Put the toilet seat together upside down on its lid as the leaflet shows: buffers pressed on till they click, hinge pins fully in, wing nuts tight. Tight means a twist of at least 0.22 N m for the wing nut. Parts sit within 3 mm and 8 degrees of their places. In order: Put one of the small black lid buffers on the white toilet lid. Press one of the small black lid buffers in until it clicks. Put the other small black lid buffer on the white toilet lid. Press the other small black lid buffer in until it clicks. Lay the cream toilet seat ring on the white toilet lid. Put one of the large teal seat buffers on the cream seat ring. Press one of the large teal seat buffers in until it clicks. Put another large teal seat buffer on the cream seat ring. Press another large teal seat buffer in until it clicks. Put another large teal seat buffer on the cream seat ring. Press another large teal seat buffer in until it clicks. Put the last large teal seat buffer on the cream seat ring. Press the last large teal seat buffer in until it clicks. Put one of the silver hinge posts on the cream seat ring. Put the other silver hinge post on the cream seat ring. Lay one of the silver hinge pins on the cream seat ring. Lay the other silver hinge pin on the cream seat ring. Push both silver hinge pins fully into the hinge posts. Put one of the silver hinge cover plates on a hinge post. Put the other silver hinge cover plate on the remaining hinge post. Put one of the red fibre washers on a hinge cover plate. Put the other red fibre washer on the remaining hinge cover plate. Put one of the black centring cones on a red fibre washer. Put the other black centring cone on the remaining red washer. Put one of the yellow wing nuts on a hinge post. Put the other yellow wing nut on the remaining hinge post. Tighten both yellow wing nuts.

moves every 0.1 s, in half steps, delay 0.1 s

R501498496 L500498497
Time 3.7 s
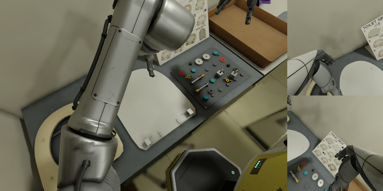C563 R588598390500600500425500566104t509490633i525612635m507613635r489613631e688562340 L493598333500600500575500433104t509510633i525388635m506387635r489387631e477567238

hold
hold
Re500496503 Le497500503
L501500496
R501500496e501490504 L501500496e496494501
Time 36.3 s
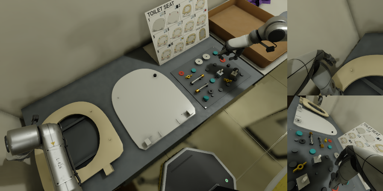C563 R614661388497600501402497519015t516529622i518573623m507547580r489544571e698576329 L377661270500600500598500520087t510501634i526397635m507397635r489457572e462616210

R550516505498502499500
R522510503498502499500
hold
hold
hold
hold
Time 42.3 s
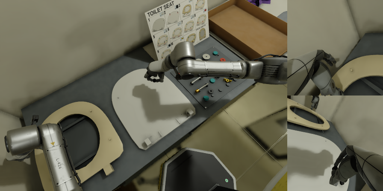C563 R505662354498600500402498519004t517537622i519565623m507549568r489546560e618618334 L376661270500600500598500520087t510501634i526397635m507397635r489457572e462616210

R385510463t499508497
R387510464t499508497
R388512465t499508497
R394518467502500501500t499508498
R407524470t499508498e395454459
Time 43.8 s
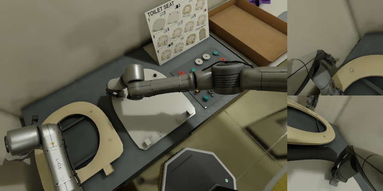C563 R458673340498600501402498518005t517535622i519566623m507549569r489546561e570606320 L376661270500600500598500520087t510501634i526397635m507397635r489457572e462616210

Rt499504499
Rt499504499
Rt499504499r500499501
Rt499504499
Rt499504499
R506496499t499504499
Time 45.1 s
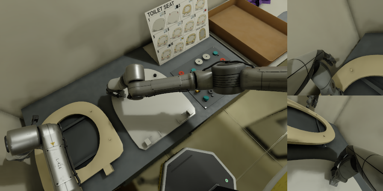C563 R458674339498600500402498518005t517535622i519565623m507548571r489545563e570607321 L376661270500600500598500520087t510501634i526397635m507397635r489457572e462616210

R505510496t499504499e492492502
R504506498t498504499e490492500
Rt499504499
R501498498t499504499
Rt499504499
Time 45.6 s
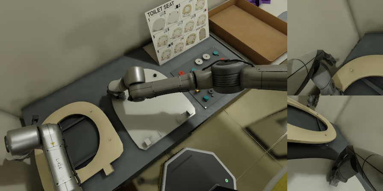C563 R458676339497600500402497518005t517536622i519565623m507548571r489545563e570606322 L376661270500600500598500520087t510501634i526397635m507397635r489457572e462616210

R502496501t499504499
R505498503t499505499
R507498500t499505499
R507498497t498505498
Rt498504498
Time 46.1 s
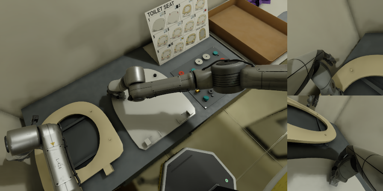C563 R458676339497600500402497518004t517536622i519565623m507548571r489545563e570606322 L376661270500600500598500520087t510501634i526397635m507397635r489457572e462616210

R503500499t498504499
Rt499502499i500498499
Rt500500501i500500501
Ri500501500
Rt500499500
Rt500499500i500501500
Rt500498500i500501500
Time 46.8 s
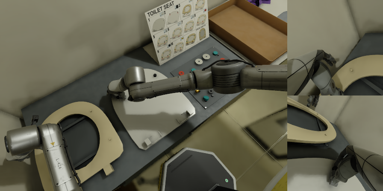C563 R458676339497600500402497518006t517535623i519567623m507548571r489545563e570606321 L376661270500600500598500520087t510501634i526397635m507397635r489457572e462616210

Rt499494500i499505500
Rt499493500i499506500m500499504r500499504
Rt499494500i499504500m500500506r500499506
Ri500501500m500500507r500499506
Rt500497500r500499504
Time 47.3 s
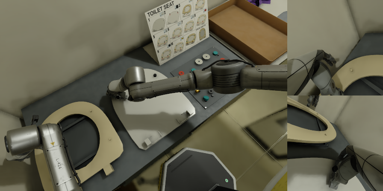C563 R458676339497600500402497518015t516529622i518573623m507547576r489544568e570606321 L376661270500600500598500520087t510501634i526397635m507397635r489457572e462616210

Rt500501500i500499500m499500503r500499503
Rt500505500i500496499m499500500r500500501
Rt501509498i501492497m500500497r500500497
Rt501510498i502491497
R502488497t499497501i499503502m500500502r500500502
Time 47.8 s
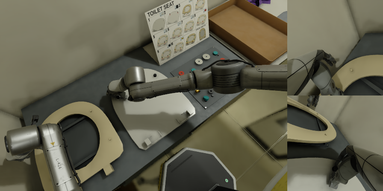C563 R458676339497600500402497518007t517534621i519567621m507547577r489543569e570606321 L376661270500600500598500520087t510501634i526397635m507397635r489457572e462616210

R502470497501500496500i499506503m500500502r500500503
R494466501499500494500t499493501i499507502m500500502
R477480506t500498500i500502500m500500502e455458498
R474498506e451458491
R487508505e466474489
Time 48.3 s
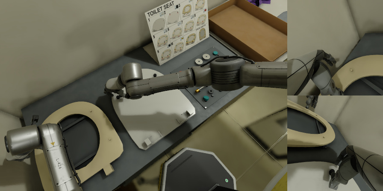C563 R455672340500600500402500518015t516529622i518573624m507547580r489543571e564599322 L377661270500600500598500520087t510501634i526397635m507397635r489457572e462616210

R500512500i500499500e481488489
R507512500e485494490
R508516498t500500501e483496489
R506520499e486496485
R504522501e486498485
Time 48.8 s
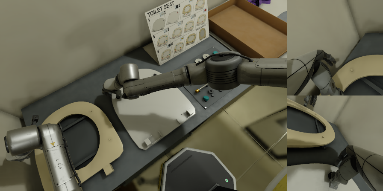C563 R454674340500600500402500518013t517531620i518572624m507547580r489543571e561597321 L377661270500600500598500520087t510501634i526397635m507397635r489457572e462616210

Rt500499504
hold
hold
R506492499t500499505e508494517
R506466499e517484538
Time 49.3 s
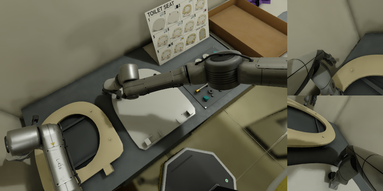C563 R454674340500600499402500518013t517530620i518572624m507547580r489543571e561595323 L377661270500600500598500520087t510501634i526397635m507397635r489457572e462616210

R504448501e517480538
R507442497t500500499
R508460496
hold
Rt500500499
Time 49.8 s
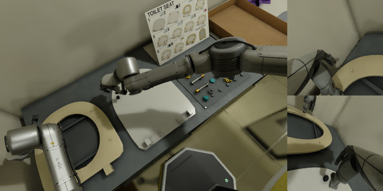C563 R454664340500600500402500518014t516529623i518572624m507547580r489543571e565592331 L377661270500600500598500520087t510501634i526397635m507397635r489457572e462616209

hold
hold
hold
Rt500500501i500501502m500500501
Rt498493507i499510508m499501512
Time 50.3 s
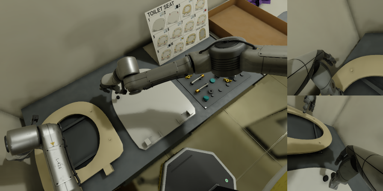C563 R454664340500600500402500518014t516529622i518572624m507547580r489543571e565592331 L376661270500600500598500520087t510501634i526397635m507397635r489457572e462616209

Rt496479512i501523512m498510533
Rt494467510i506530509m498540549
Rt495471503i504527502m500563539
Ri506512499m502552518
R504496498t499492498i504506498
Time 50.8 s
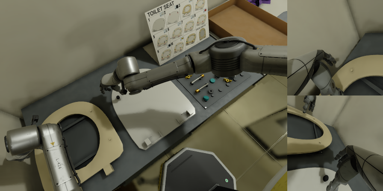C563 R454664340500600500402500518092t509495634i522609636m505597636r489543571e565592331 L376661270500600500598500520087t510501634i526397635m507397635r489457572e462616210

Ri503503499m501508499
hold
R504488498t501505501i500501500m500497500
R503470495500498500500i500499500m500495500
R501466470500490500500t501506500m500495500
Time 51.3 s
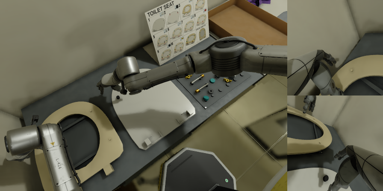C563 R454663340500600500402500518103t509491633i525609636m507612635r489543571e565592331 L376661270500600500598500520087t510501634i526397635m507397635r489457572e462616210

R499474431500478500500t501504500i500498500m500495500
R498484404500468500500t501503500i500497499m500495500
R496490393500464500500
R496494388500462500500i501497500e474488482
R495500387498462499500t500504500i501500500m500498500
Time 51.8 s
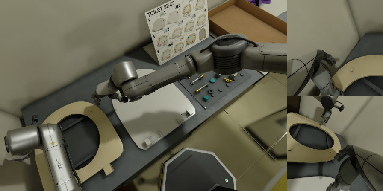C563 R452657318500600500400500492089t510499634i525605635m506603635r489543571e563590331 L376661270500600500598500520087t510501634i526397635m507397635r489457572e462616209

R496506393498464499500t500508501i500497501m500496500r500500498
R497508394498466499500t499500500i499500500m500499500r500500501e461482468
R498510414500472500500i500499500m500502500r500500501e459468475
R498510446500482500500e466468479
R502508472497490501500e477478487
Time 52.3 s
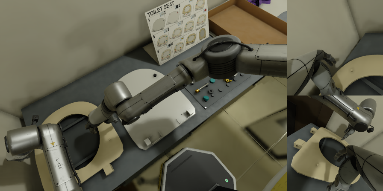C563 R450660291500600501407500463086t510500634i525603636m506602635r489543571e554584324 L376661270500600500598500520087t510501634i526397635m507397635r489457572e462616210

hold
hold
R503498499500500500500
R504498498
hold
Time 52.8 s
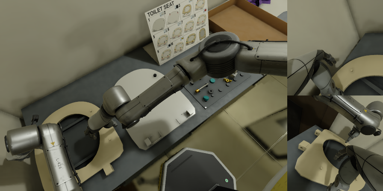C563 R450661289500600500408500460087t510500634i526602636m506603635r489543572e554583324 L376661270500600500598500520087t510501634i526397635m507397635r489457572e462616210

hold
hold
R504508498 L506508499
R505520496 L507518500
R505524496 L507522500
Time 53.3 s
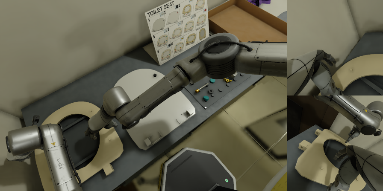C563 R450663289500600500408500460087t510500634i526602636m506603635r489543572e554584323 L377664270500600500598500520087t510501634i526397635m507397635r489457572e463616210

R507524497 L506520499
R506522499 L504520498
R504518501 L504518501
R503516499 L503516502
R504514498 L503512499
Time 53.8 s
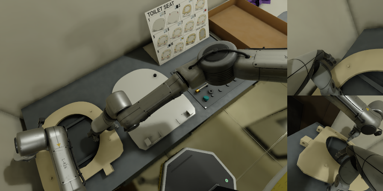C563 R451670289500600500408500460087t510500634i526602636m506603635r489543572e553588320 L377670270500600500598500520087t510501634i526397635m507397635r489457572e465618211

L503506499
R504500501
hold
Rm500498500 Lt500497500i500502500m500502500
Rt501503500i500496500m500495500 Lt501494500i500505500m500505500
Lt501494500i500505500m500505500
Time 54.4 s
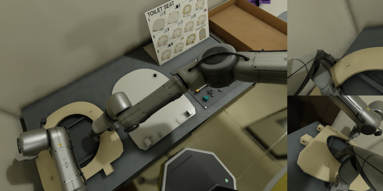C563 R451671289500600500408500460086t510500634i526602636m506602635r489543572e553588319 L377671270500600500598500520084t511499634i526398635m507399635r489457572e465618211

Rt501503500m500495500 Lt501494500i500505500m500505500
Rt501503500i500497500m500495500 Lt501494500i500505500m500505500
Rt501503500i500496500m500495500 Lt501494500i500505500m500505500
Rt501503500i500501500m500499500 Lt501495500i500505500m500505500
Rt501503500 Lt500500501i500505500m500505500
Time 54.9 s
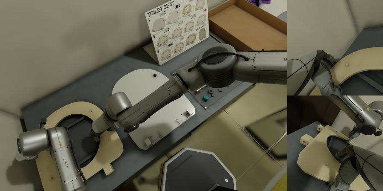C563 R451671289500600500408500460075t511505634i526598636m506595635r489543572e553588319 L377671270500600500598500520068t512491634i526406635m507406635r489457572e465618211

Rt500503500i500498500m500498500 Li500501500m500505500
Rt500513500i499492500m500492499r500500497 Lm500505500
Rt501523498i499487500m500487498 Lt500501500m500505500
Rt501525498i499487500m500486498r500500497 Lt500496500i500503500m500502500r500500499
Rt501527497i499486500m500485498r500500497 Lt501485499i499508500m500506499r500500497
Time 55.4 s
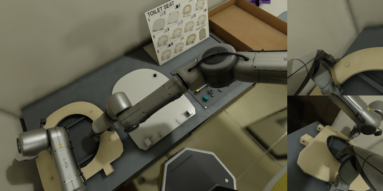C563 R451671289500600500408500460071t512508634i525596636m507594635r489543569e553588319 L377671270500600500598500520065t512492634i526408635m507413636r489457572e465618211

Rt501526497r500500497 Lt501476497i499512499m500510497
Rt501526497m500485498r500500497 Lt501474497i499513499m500512497r500500497
Rt501526497r500501497 Lt501473496i499515499m500515497r500500497
Rt501526497r500501497 Lt501474496r500500497
Rt501526497r500501497 Lt501474496r500500497
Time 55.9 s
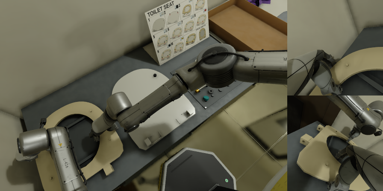C563 R451671289500600500408500460071t512508634i525596636m507594635r489544564e553588319 L377671270500600500598500521061t512489634i526410635m507414635r489457567e465618211

Rt501526497i500487500 Lt501473496m500514497r500499497
Rt501526497r500501498 Lt501473496r500499497
Rt501526497 Lt501473496r500499497
Rt501526497r500502499 L504494498t501473496r500499497
R507496497t501526497 L506494499t501473496
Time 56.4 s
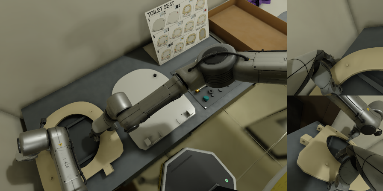C563 R451671289500600500408500460071t512508634i526596636m507594635r489546561e553588319 L377671270500600500598500521061t512489634i526410636m507414635r489455562e465618211

Rt501527497 Lt501473496r500499499
R506496499t501527497 Lt501473496r500498499
Rt501527497 Lt501473496
Rt501527497 Lt501473496
R506488499t500527497 L503488499t501473496
R506476499t500527497 L503474499t501473496
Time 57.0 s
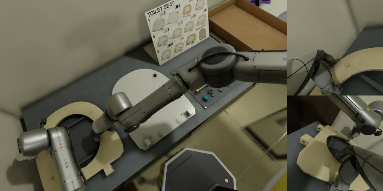C563 R451671289500600500408500460071t512508634i526596636m507594635r489547560e554588320 L377671270500600500598500521061t512489634i526410636m507414635r489453560e465618211

R506456499t500527497 L506452499t501473496
R509434501t500526497 L509434501t501473496
R527432514t500527497e514466546 L525436513t501473496e492490502
R552454531499498502500t500527497e536476564 L551450532500500500500t501473496e502502511
R574476548t500527497e558492571 L574470548499500502500t501473496e517514521
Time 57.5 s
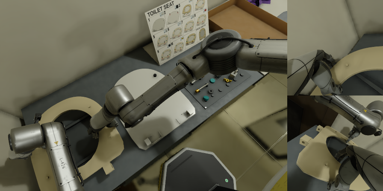C563 R456658292500600500408500460071t512508634i526596636m507594635r489547560e559583332 L383658273499600501598501521061t512489634i526410636m507414636r489453560e465618210

R587492557t500527497e572500571 L586486559t501473496e527520531
R591498558t500527497e576498566 L589492561t501473496e530520538
R591500558499498502500t500527497e579496561 L590494559t501473496e532520539
R591498558t500527497e583492556 L591494558497502501500t501473496e532518541
R591500558t500527497e582488551 L592494560t500473496e533514544
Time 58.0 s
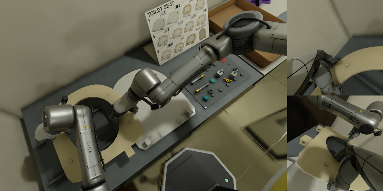C563 R479658308498600500408498460070t512508634i526596636m507594635r489547560e583583350 L406657289498600499598502521061t512489634i526410636m507414636r489453560e474624218

R593500559497500501500t500527497e582484546 L591494562t500473496e533512547
R591500558t500527497 L592494560500502500500t500473496e535512548
R592500560t500527497 L592494560t500473496e538510550
R591498558499498502500t500527497 L590494559t500473496e537506552
R591498558t500527497 L590494559497500501500t500473496e538502555
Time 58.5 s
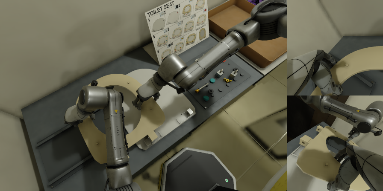C563 R504659325496600499408497460070t512508634i526595636m507593635r489547560e607579361 L430656306497600499598503521061t512489634i526410636m507414636r489453560e484628230

R590500557t500527497 L589494558t500473496e539502556
R589500558497498501500t500527497 L589494558500502500500t500473496e540500554
R590500559t500527497m499485498 L589494558500502500500t500473496e542496555
R585498553t500527497 L584494555t500473496e540492554
R573500545t500527497 L574496548t500473496e535492548
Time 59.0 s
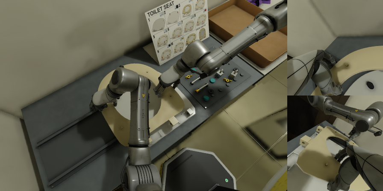C563 R528660341495600499408495460070t512508634i526595636m507593635r489547560e629569366 L454656322495600498598505521061t512489634i526411636m507414636r489453560e496628244

R554508534t500527497 L553504532t500473496e528494534
R531518519t500527497 L529516518500500500500t500473496e518496520
R512524503t500527497 L511526505t500473496
R502528497t500527497 L501528498t500473496
R501520496t500527497 L501520496t500473496
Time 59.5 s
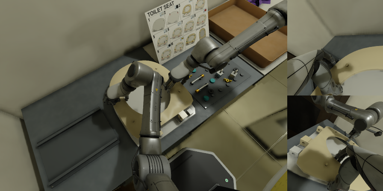C563 R535666347496600498409495460070t512508634i525595636m506593636r489547560e632567366 L462662328495600498597505522061t512489634i526411636m507414636r489453560e502628247

Rt500527497 Lt500473496
R502496494t500527497 Lt500473496
Rt500527497 Lt500473496
R501496496t500527497 Lt500473496
Rt500527497 Lt500473496
R501494496500498500500t500527497 L499496497499502497500t500473496
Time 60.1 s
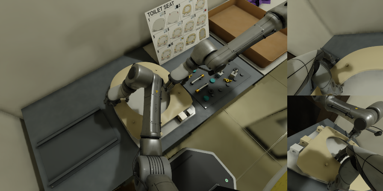C563 R536667347496600498409495460070t512508634i526595636m507593636r489547560e632568366 L462663327495600498598505521061t512489634i526411636m507414636r489453560e502628247

R501494496t500527497 L499494497t500473496
Rt500527497 L499494497500502500500t500472496i500514499
Rt500527497 Lt500472496
Rt500527497 Lt500473496
Rt499527497 Lt500473496
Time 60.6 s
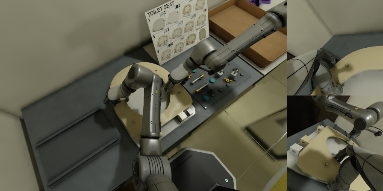C563 R536667347496600498409495460070t512508634i525596636m506593636r489547560e632568366 L462663327495600498598505521061t512490634i526411636m507414636r489453560e502628247

R501496496t499527497 Lt500473496
R499502494497498498500t499527497i501487500 L497502498497502498500t500473496
R496508495494498498500t499527497 L494510498495502497500t500473496
R495510497497500498500t499527497 L494512498t500472496
R499508494t499527497 L499508497498502499500t500472496i499513498
